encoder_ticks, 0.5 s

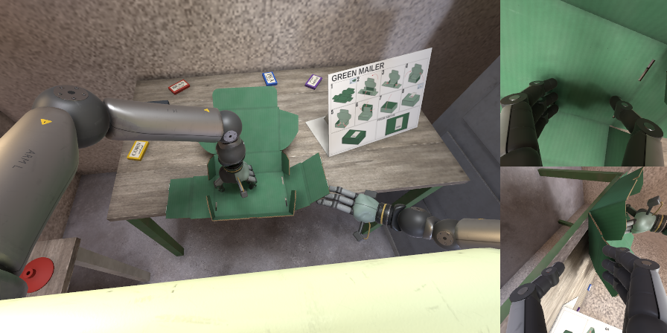R joints 30 78 -98 103 23 23 31, 391 -285 852, 54 72 -44, 1 51 86, 58, tips 0 -39 145, 23 37 147, 0 36 147, -23 37 146. L joints 79 7 -115 83 -61 -12 88, 490 5 821, 8 -1 -100, -21 98 -2, 80, tips 0 50 145, 23 -48 146, 0 -48 146, -23 -48 146. Torso joints 827. Base. Head -6 58. Camera 117 -9 1539, 52 -5 -85, -10 -99 0
2392,2940,929,3219,2304,2314,2399,58,0,-39,145,23,37,147,0,36,147,-23,37,146,2944,2130,742,2987,1353,1913,3047,80,0,50,145,23,-48,146,0,-48,146,-23,-48,146,827,0,0,2048,1983,2712

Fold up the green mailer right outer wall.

2656,2839,926,3112,1881,2508,2365,60,0,-39,145,23,37,147,0,37,147,-23,37,147,2931,2116,730,2968,1356,1899,3051,87,0,56,145,23,-65,146,0,-48,146,-23,-48,146,826,0,0,2048,1981,2712
